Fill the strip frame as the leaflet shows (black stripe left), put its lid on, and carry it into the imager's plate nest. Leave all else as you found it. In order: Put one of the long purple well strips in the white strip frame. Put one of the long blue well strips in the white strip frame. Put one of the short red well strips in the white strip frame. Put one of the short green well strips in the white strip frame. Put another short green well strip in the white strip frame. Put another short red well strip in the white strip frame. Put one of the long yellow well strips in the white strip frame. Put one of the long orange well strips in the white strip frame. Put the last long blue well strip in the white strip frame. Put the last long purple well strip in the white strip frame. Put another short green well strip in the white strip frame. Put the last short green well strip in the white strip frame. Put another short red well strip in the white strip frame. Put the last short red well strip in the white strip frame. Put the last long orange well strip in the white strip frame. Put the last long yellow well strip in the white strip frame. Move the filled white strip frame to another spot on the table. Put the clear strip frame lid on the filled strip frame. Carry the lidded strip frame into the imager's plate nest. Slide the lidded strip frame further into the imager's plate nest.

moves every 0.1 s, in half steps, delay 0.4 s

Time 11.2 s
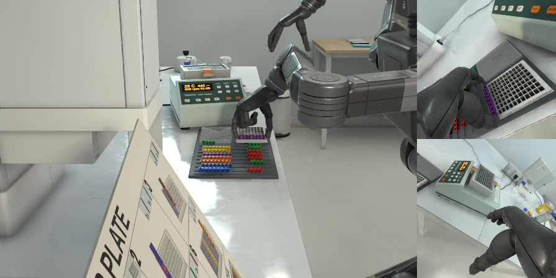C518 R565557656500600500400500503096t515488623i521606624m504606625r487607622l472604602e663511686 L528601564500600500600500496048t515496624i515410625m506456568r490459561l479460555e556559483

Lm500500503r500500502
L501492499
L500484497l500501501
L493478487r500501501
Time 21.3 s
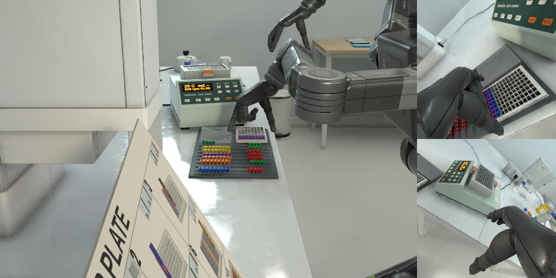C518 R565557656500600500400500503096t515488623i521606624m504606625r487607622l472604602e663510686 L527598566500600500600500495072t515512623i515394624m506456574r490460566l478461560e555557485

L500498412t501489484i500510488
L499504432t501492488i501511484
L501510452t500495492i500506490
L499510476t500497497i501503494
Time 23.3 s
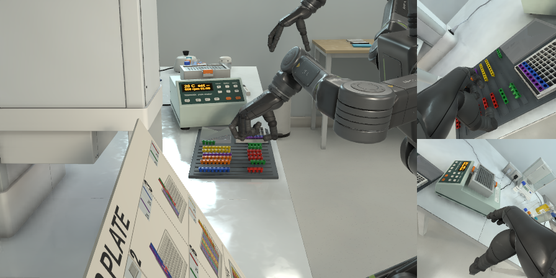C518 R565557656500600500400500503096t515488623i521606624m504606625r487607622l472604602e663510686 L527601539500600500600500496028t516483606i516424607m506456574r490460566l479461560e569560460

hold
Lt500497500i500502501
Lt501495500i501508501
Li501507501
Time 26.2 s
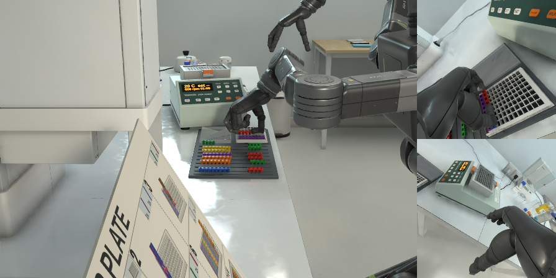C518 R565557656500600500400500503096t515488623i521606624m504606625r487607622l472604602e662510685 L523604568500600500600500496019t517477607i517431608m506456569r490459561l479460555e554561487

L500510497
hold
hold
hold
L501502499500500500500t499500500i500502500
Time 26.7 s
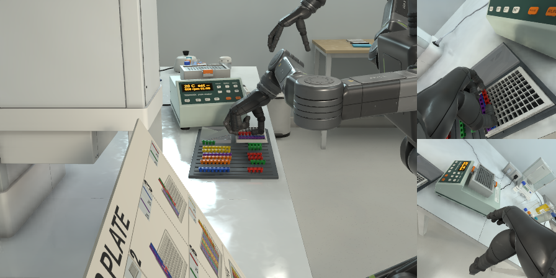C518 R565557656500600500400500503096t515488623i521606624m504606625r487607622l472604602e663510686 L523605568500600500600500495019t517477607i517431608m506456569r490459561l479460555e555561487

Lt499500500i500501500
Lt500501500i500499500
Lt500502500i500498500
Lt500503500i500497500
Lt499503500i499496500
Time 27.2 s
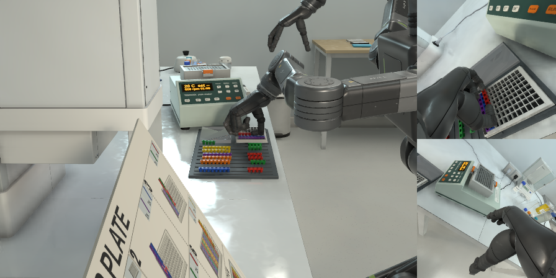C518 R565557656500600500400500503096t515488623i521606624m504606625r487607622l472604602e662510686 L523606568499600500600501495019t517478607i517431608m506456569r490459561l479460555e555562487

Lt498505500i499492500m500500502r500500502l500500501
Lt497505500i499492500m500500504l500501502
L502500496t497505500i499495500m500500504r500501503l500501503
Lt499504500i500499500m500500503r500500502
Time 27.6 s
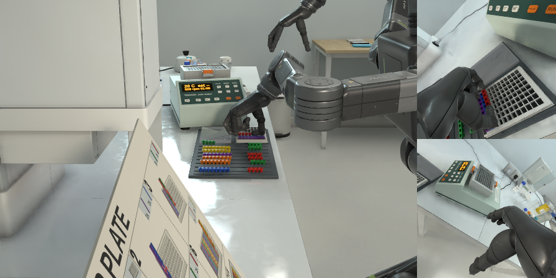C518 R565557656500600500400500503096t515488623i521606624m504606625r487607622l472604602e662510686 L523606568499600500600501495022t517480607i517429607m506456569r490459561l479460555e555562487

L502496496i500502500m500500502r500500502l500500502
L503490497r500500502
L503484492
L506480480t500500499
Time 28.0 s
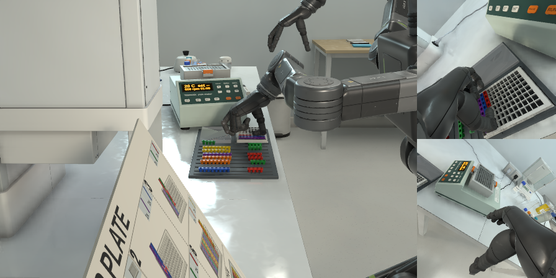C518 R565557657500600500400500503096t515488623i521606624m504606625r487607622l472604602e663510686 L523606568500600500600500495030t516484607i516422607m506456573r490460564l479461558e555562487

L511484456t501498499e514486459
L518490434t501497499
L519496421
L520500419
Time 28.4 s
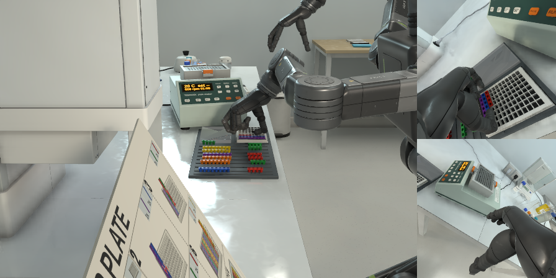C518 R565557656500600500400500503096t515488623i521606624m504606625r487607622l472604602e662510686 L523604567500600500600500495031t515486607i516424607m506457574r490460566l478461559e555561487

L516504430
L513508447
L508508468
L503506486
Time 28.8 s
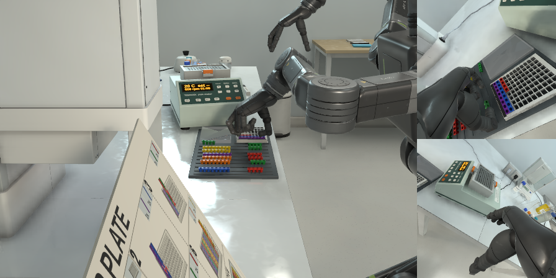C518 R565557656500600500400500503096t515488623i521606624m504606625r487607622l472604602e662510686 L526603555500600500600501495028t516483606i516424607m506457574r490460566l478461559e559560476

hold
hold
hold
L501514499
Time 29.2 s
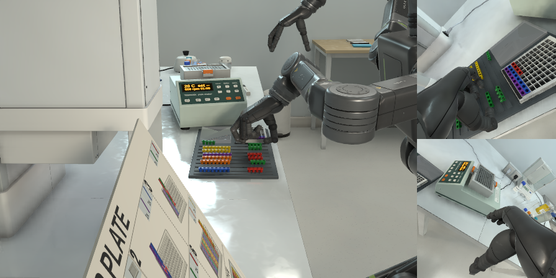C518 R565557656500600500400500503096t515488623i521606624m504606625r487607622l472604602e663510686 L528604546500600500600500495028t516482606i516424607m506457574r490460566l478461559e565561466

L501526499
L503526497
L501510499e500498500
hold
hold
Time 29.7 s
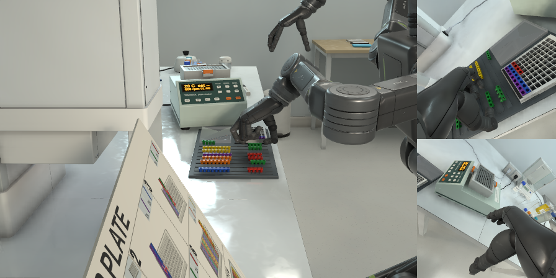C518 R565557656500600500400500503096t515488623i521606624m504606625r487607622l472604602e663510686 L528605546500600500600500495028t516482606i516424607m506457574r490460566l478461559e565562466

Li500500501
Lt501495500i501505501
Li501510501
Li500505500
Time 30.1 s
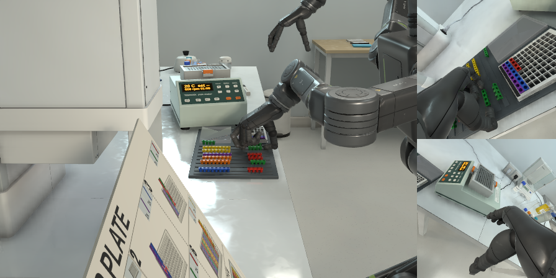C518 R565557656500600500400500503096t515488623i521606624m504606625r487607622l472604602e663510686 L528608546499600500600501495028t516482606i516424607m506457574r490460566l478461559e565563466

Lt500498500i500505500
Lt499502500i500501500
Lt499501500i500503500m500500498r500500498l501500499
L501494499m500500497r500500497l501500497
L501482499t500499499i500503499m500500497
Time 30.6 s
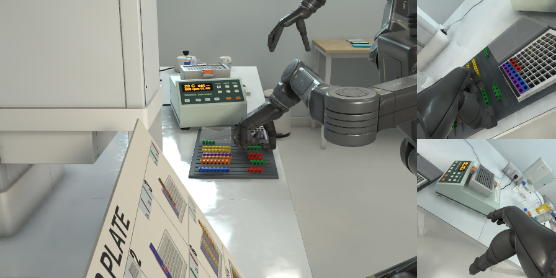C518 R565557656500600500400500503096t515488623i521606624m504606625r487607622l472604602e663510686 L528608546499600500600501496021t517478606i517430608m506457574r490460566l478461559e565563466

L503470509t501498499i501503499m500500497r500500497
L506462527500500503500m500500497l500499498
L511468553500500506500r499499498
L516482578500500508500t500499500
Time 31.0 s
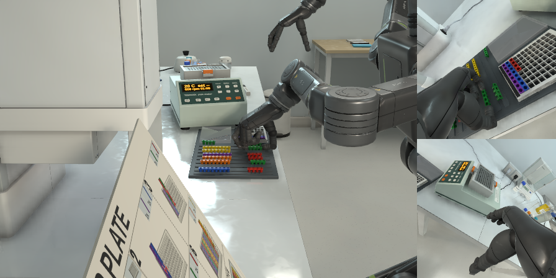C518 R565557656500600500400500503096t515488623i521606624m504606625r487607622l472604602e663510686 L528608546500600500600500495021t516479606i517431607m506456572r491460564l479461558e565563466

L517496585501500510500i500503500
L517502577500500508500e465498577
L512506554500500506500e477498557
L506510530
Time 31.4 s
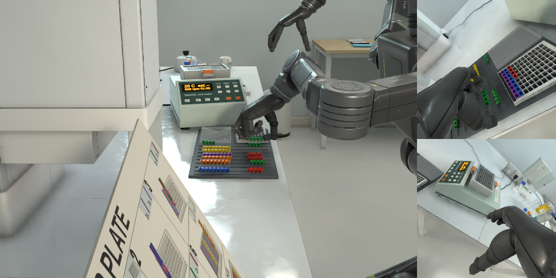C518 R565557656500600500400500503096t515488623i521606624m504606625r487607622l472604602e663510686 L529602551498600500600502495020t517478606i518431607m506456569r490460562l479460555e562560470

L504512510
hold
hold
hold
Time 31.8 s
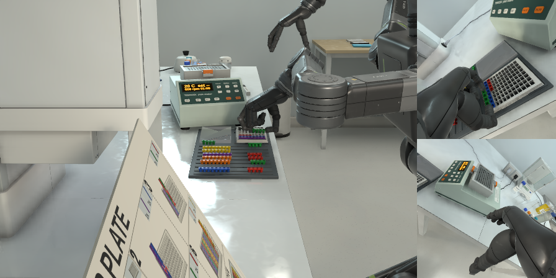C518 R565557657500600500400500503096t515488623i521606624m504606625r487607622l472604602e663510686 L532602566493600500600507495020t517478606i517432608m506456569r490459561l479460555e555560485

L500500500501498501500
L499504499501496501500
L499508499
L500508497
L501504499
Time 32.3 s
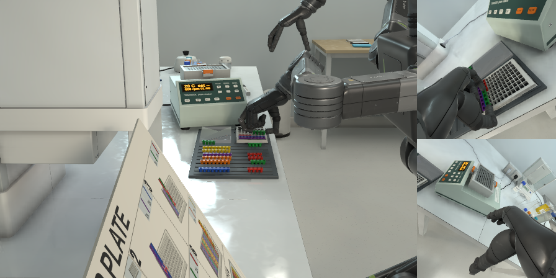C518 R565557656500600500400500503096t515488623i521606624m504606625r487607622l472604602e663510685 L532604567493600500600507495020t517478606i517432608m506456569r490459561l479460555e555561487

hold
hold
hold
hold
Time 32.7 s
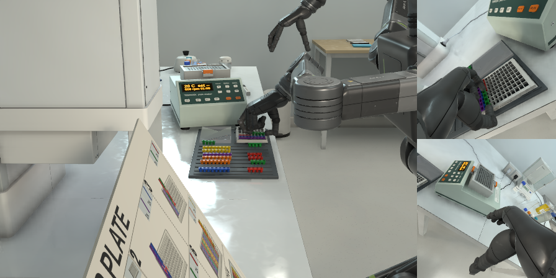C518 R565557656500600500400500503096t515488623i521606624m504606625r487607622l472604602e663510686 L532605567492600500600508497020t517478606i517432608m506456569r490459561l479460555e554562487

L501502499
hold
hold
hold
Li500501500
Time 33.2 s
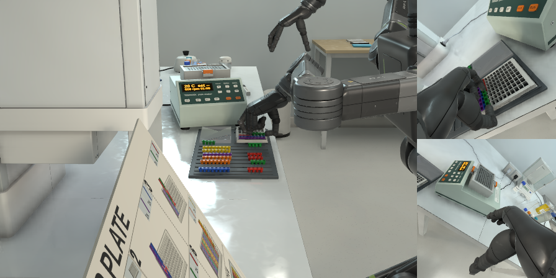C518 R565557656500600500400500503096t515488623i521606624m504606625r487607622l472604602e663510686 L532605567492600500600508497019t517478606i517432608m506456569r490459561l479460555e554562487

Lt501500500i500501500
Lt500501500i500499500
Lt500502500i500498500
Lt499503500i500497500
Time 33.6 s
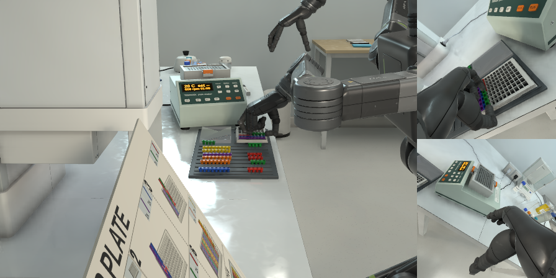C518 R565557656500600500400500503096t515488623i521606624m504606625r487607622l472604602e662510686 L532605568492600500600508497019t517478606i517432608m506456569r490459561l479460555e554562487

Lt499504500i500497500
Lt498505501i499495501
Lt499505501
hold
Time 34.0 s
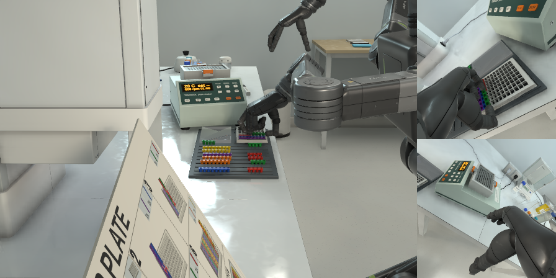C518 R565557656500600500400500503096t515488623i521606624m504606625r487607622l472604602e662510686 L532605568492600500600508497021t517479606i517431607m506456569r490459561l479460555e554562487

Lt500504501i500500499
L501498499t500502500
L501488499t501498499
L500474500500500494500t501497499i500500501
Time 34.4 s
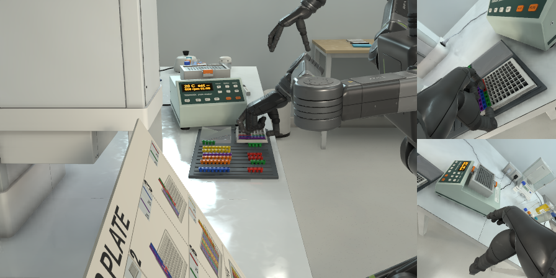C518 R565557656500600500400500503096t515488623i521606624m504606625r487607622l472604602e663510686 L532605568492600500600508497026t516482607i517426608m506456569r490459561l479460555e554562487

L497458500499502487500i500498500m500500503r500500502l500500502
L497458500499502484500m500500504l500501503
L499472499i500499500m500500504r500500502
Lm500500503r500500502l500501503
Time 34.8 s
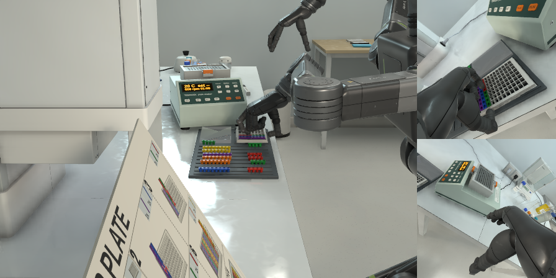C518 R565557656500600500400500503096t515488623i521606624m504606625r487607622l472604602e662510686 L532605568492600500600508497029t516485607i517426607m506456569r490459561l479460555e554562487

Lr500500502
Lr500500502
L500498494i500499500
L496506481l501500500
